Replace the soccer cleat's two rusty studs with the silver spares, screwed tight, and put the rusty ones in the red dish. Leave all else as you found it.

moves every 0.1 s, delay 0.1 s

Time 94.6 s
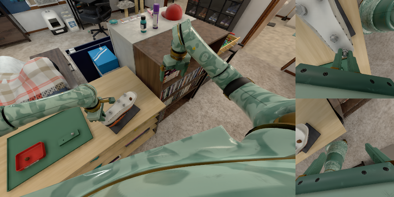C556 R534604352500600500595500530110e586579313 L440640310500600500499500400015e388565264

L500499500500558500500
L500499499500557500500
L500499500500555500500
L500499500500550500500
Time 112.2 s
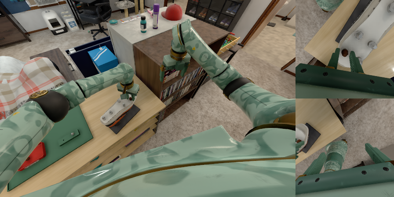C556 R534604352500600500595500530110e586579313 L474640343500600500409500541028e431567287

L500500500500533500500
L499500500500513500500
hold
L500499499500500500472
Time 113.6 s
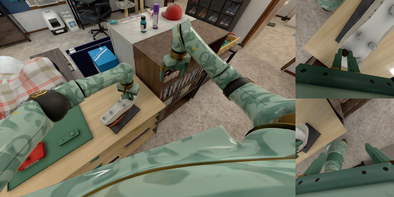C556 R534604352500600500595500530110e586579313 L474640343500600500404500527015e431567287

L500500499500442500500
L500500499500442500500
L500500499500442500500e501495503
L500500499500442501500
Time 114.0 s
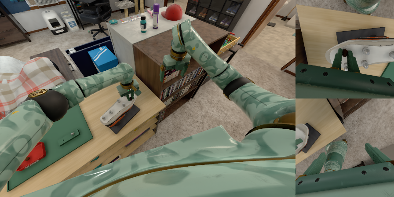C556 R534604352500600500595500530110e586579313 L474640343500600500415500447015e431566287

L500500499500443501500
L500500499500443500500
L500500499500443500500
L501500499500442500500e501494502
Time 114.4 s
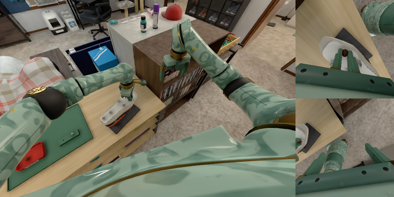C556 R534604352500600500595500530110e586579313 L474640342500600500492500400015e431564288

L501500499500442500500
L501500499500442500500
L501500500500442500500
L501500500500442500500
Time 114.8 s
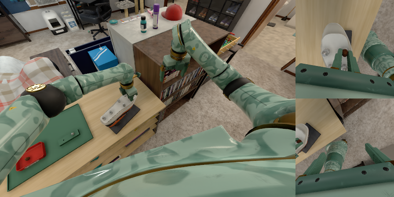C556 R534604352500600500595500530110e586579313 L474640342500600500561500421015e431563289

L501500500500443500500e500492502
L500500500500443500500
L500500500500442500500
L500500500500442500500
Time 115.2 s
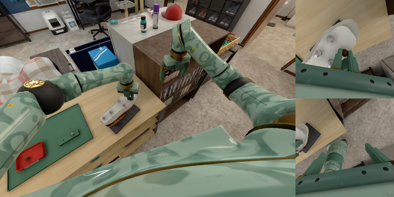C556 R534604352500600500595500530110e586579313 L474640343500600500600500503015e431560290

L500500500500443500500
L500500500500443500500
L500500500500444500500e502492502
L500500500500454500500
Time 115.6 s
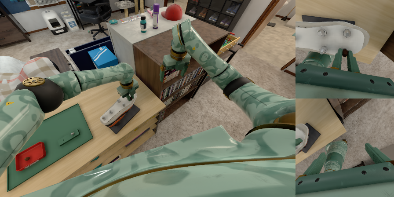C556 R534604352500600500595500530110e586579313 L474640343501600500565500576015e431558290

L500500500500466500513
L500500500500481500500
hold
hold
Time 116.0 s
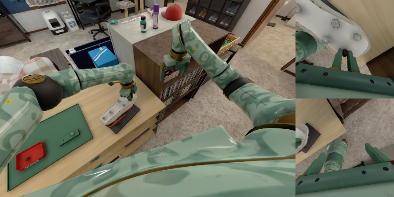C556 R534604352500600500595500530110e586579313 L474640343501600500528500596015e432556291

hold
hold
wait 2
L500499499500523500500
L500499499500545500500
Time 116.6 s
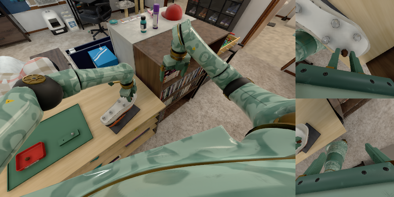C556 R534604352500600500595500530110e586579313 L474640343501600500528500596028e432556291

L500500499500555500500
L500500500500555500500
L500500500500555500500e499503498
L500499500500555500500
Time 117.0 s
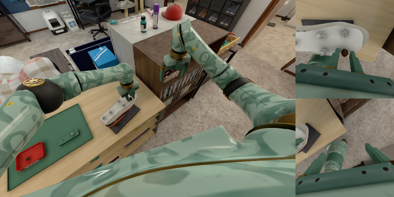C556 R534604352500600500595500530110e586579313 L474640342500600500584500554028e431559290

L500499499500555500500
L500500499500556500500
L500500499500556500500
L500500500500555500500
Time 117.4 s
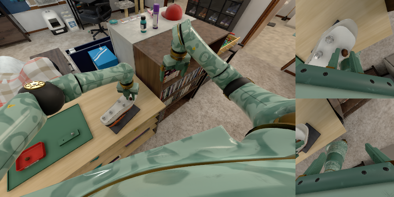C556 R534604352500600500595500530110e586579313 L474640342500600500597500477028e431561289

L500500500500555500500e500502499
L500500500500555500500
L500499500500555500500
L500499499500555500500
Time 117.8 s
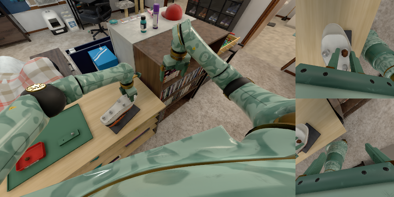C556 R534604352500600500595500530110e586579313 L474640343500600500551500414028e431563289

L500499499500556500500
L500500499500556500500
L500500500500555500500e500501499
L499500500500555500500
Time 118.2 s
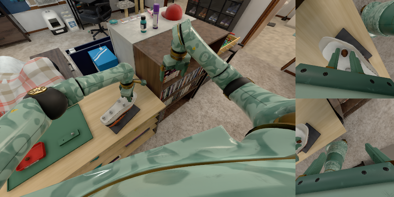C556 R534604352500600500595500530110e586579313 L474640342500600499472499404028e431565288

L500499500500555500500
L500499500500555500500
L500500500500555500500
L500500499500556500500
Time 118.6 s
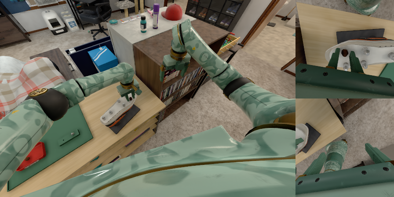C556 R534604352500600500595500530110e586579313 L474639343499600500417499444028e431566288

L500500499500556499500e498501499
L500499500500555499500
L500499500500555500500
L500500499500552500500
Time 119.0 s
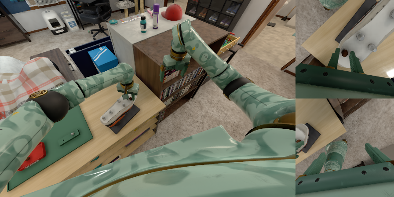C556 R534604352500600500595500530110e586579313 L474640343500600500405500531028e431567287

L500500499500533500500
hold
L500499500500502500500
L500500500500500500472
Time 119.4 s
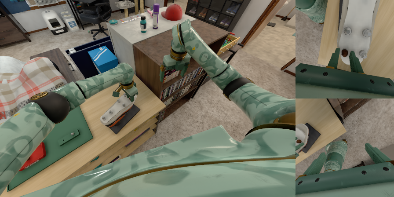C556 R534604352500600500595500530110e586579313 L474640342500600500431500572028e431568287

hold
hold
hold
hold
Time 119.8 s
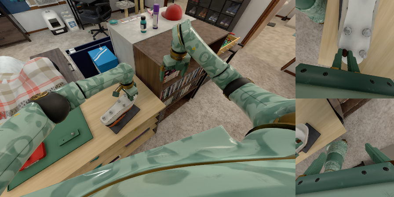C556 R534604352500600500595500530110e586579313 L474640343500600500431500573015e431568287

hold
L500500500500477500500
L500500500500454500500e499496501
L500500500501443500500
L500500500501443500500
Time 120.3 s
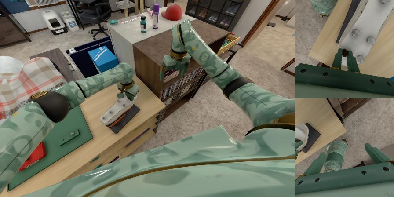C556 R534604352500600500595500530110e586579313 L474640343500600500407500538015e431567287

L500500500500442500500
L500500500500442500500
L500500499500442500500e500494502
L500500499500442500500
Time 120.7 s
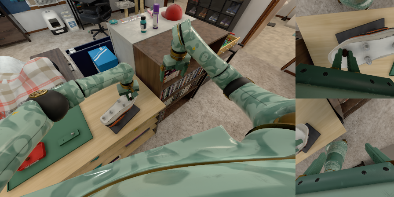C556 R534604352500600500595500530110e586579313 L474640343500600500410500456015e431567288

L500500499500443501500
L500500499500443501500
L500500499500442500500
L500500499500442500500
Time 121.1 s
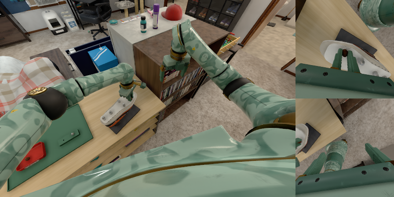C556 R534605352500600500595500530110e586579312 L474640342500600500472500404015e431565288

L500500499500442500500e501494504
L500500499500442500500
L500500499500443500500
L500500499499443500500
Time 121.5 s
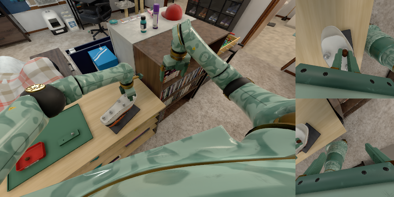C556 R534604352500600500595500530110e586579313 L474639342500600500553500415015e431563289

L500500499499442500500
L500500499500442500500
L500500499500442500500e500492502
L500500499500443500500
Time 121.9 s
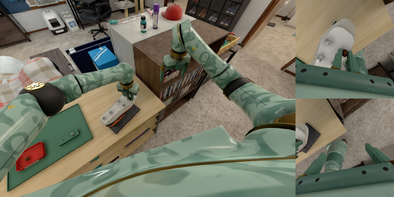C556 R534604352500600500595500530110e586579313 L474639343500600500599500483015e431561289

L500500499500443500500
L500500499500443500500
L500500499500442500500
L500500499500444500500
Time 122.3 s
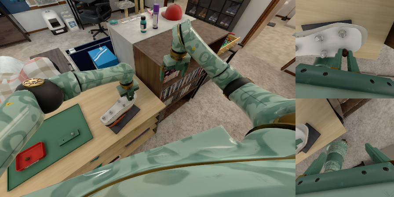C556 R534604352500600500595500530110e586579313 L474640342500600500579500561015e431559290

L500500499500454500500e501492502
L500500499500467500513
L500500499500482500500
hold
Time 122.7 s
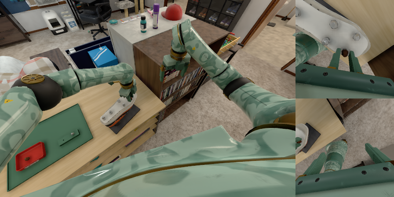C556 R534604352500600500595500530110e586579313 L474640342500600500531500595028e432556291

L500499500500499500500
hold
hold
hold
L500499499500523500500
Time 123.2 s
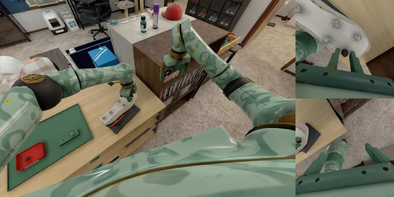C556 R534604352500600500595500530110e586579313 L474639342500600500528500596028e432556291

L500499499500546500500
L500500500500555500500
L500500500500556500500
L500500500500556500500
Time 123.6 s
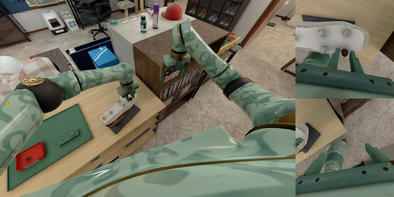C556 R534604352500600500595500530110e586579313 L474639342500600500579500562028e431558290

L500499500500556500500e499503498
L500500499500557500500
L500500499500557500500
L500500499500556500500
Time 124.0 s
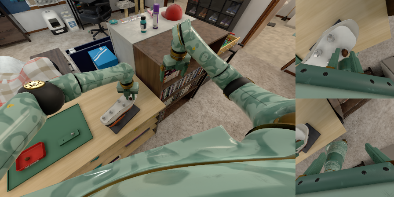C556 R534604352500600500595500530110e586579313 L474640342500600500599500484028e431560290

L500499500500556500500
L500500500500556500500e501502499
L500500500500556500500
L500499500500556500500
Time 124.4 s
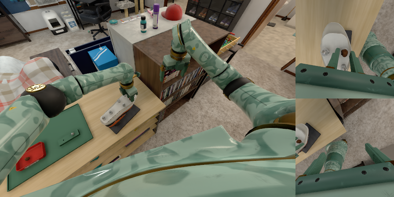C556 R534604352500600500595500530110e586579313 L474640342500600499564500423028e431563289

L500499499500556500500
L499499500500557500500
L500500500500557500500
L500500500500556500500e500502500
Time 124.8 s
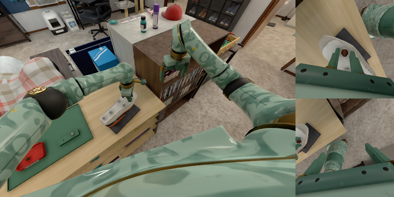C556 R534604352500600500595500530110e586579313 L474640343500600499478499403028e431565288

L500500499500556500500
L500500499500556500500
L500499500500556500500
L500500500500556500500
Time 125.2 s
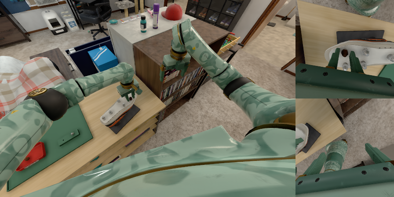C556 R534604352500600500595500530110e586579313 L474639342499600500414499450028e431566288

L500500500500556499500e499501499
L500500500500556499500
L500499500500556500500
L500499499500556500500
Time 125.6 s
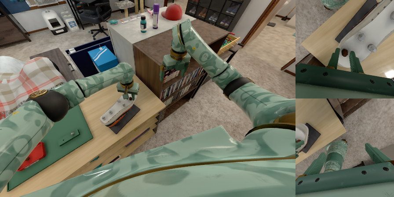C556 R534604352500600500595500530110e586579313 L474639343500600500404500528028e431567287

L500499499500553500500
L499500500500534500500
L500500500
hold
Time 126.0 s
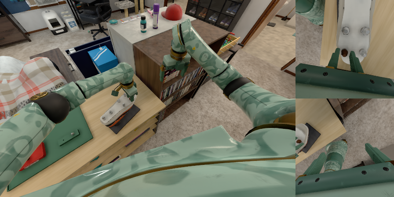C556 R534604352500600500595500530110e586579313 L474639343500600500438500578028e431568287

L501500499500500500472
hold
hold
hold
hold
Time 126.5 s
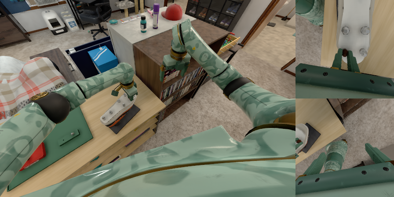C556 R534604352500600500595500530110e586579313 L474639343499600500438500578015e431568287

hold
L500499500500476500500
L500499500500453500500e499495501
L500499500501443500500
L500499499501443500500
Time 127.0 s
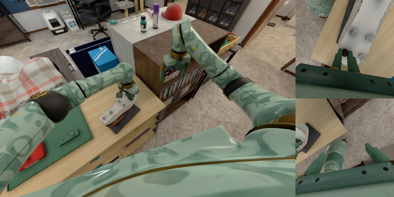C556 R534604352500600500595500530110e586579313 L474639343500600500411500545015e431568287

L500499499500442500500
L500499499500442500500
L500499499500443500500e500494502
L500499499500442500500
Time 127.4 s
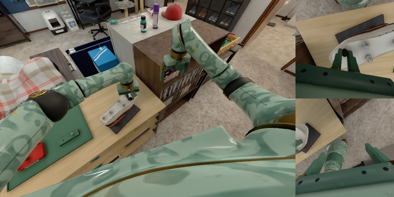C556 R534604352500600500595500530110e586579313 L474639342500600500403500474015e431567287

L500499499500442501500
L500499499500442501500
L500499499500442500500
L500499499500443500500e499494502
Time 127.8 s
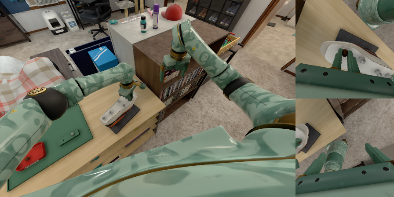C556 R534604352500600500595500530110e586579312 L474639342500600500465500406015e431565288

L500499499500443501500
L500499499500442501500
L500499499500442500500
L500499499500442500500
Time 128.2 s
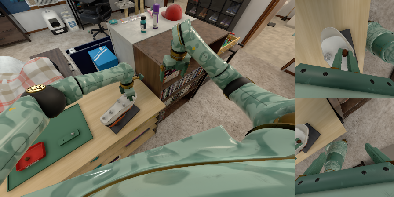C556 R534604352500600500595500530110e586579313 L474639342500600500546500411015e431563289

L500499499500443500500e501494503
L500499499500443500500
L500500500500442500500
L500500500500442500500
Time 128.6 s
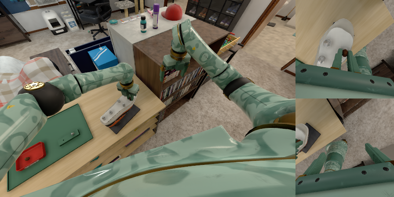C556 R534604352500600500595500530110e586579313 L474639342500600500597500474015e431561289

L500500500500442500500e501493502
L500500500500443500500
L500500500500442500500
L500499500500445500500
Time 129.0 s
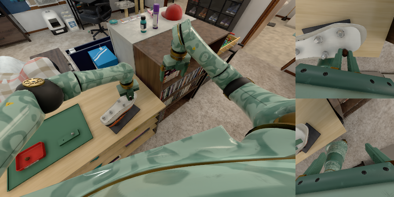C556 R534604352500600500595500530110e586579313 L474639343500600500584500555015e431559290

L500500500500456500500
L500500500500469500500
L500500499500478500500
L500500499500483500513
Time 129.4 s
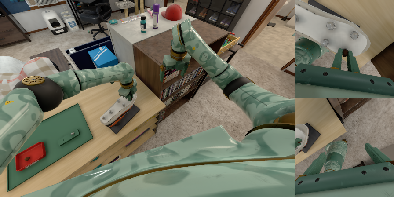C556 R534604352500600500595500530110e586579313 L474639343500600500540500592015e432557291

L500500499500490500500
hold
L500499500
hold
hold
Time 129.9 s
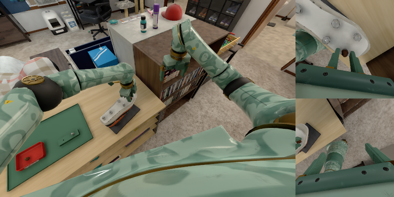C556 R534604352500600500595500530110e586579313 L474639343500600500528500596028e432557291

hold
L500499499500522500500e500499500
L500499499500545500500
L500499500500555500500
L500500500500555500500
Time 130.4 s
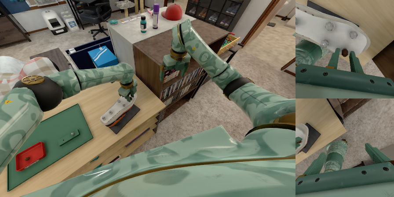C556 R534604352500600500595500530110e586579313 L474639342500600500557500582028e431557291

L500500499500555500500
L500500499500555500500e499504499
L500500499500556500500
L500500500500556500500
